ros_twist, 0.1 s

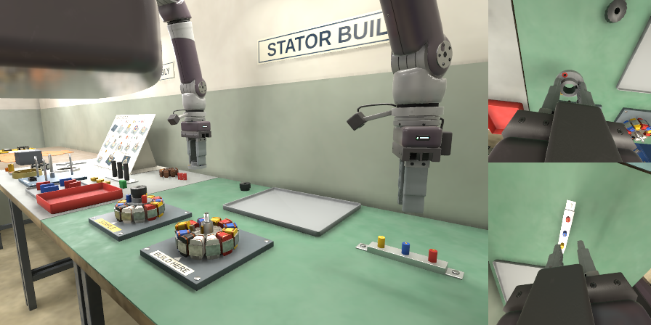R 506 -234 111, 0 0 -100, -78 -63 0, 31. L 390 371 115, 0 1 -100, 21 -98 -1, 34. Base. Camera 36 -474 259, 52 84 -17, 85 -53 -2

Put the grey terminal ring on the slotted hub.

right_twist: {linear: {x: -0.001, y: -0.004, z: -0.001}, angular: {x: 0.00, y: 0.00, z: 0.00}}
right_gripper: {position: 0.031}
left_twist: {linear: {x: -0.096, y: -0.252, z: 0.003}, angular: {x: 0.01, y: -0.03, z: -1.39}}
left_gripper: {position: 0.025}
cmd_vel: {linear: {x: 0.000, y: 0.000}, angular: {z: 0.00}}
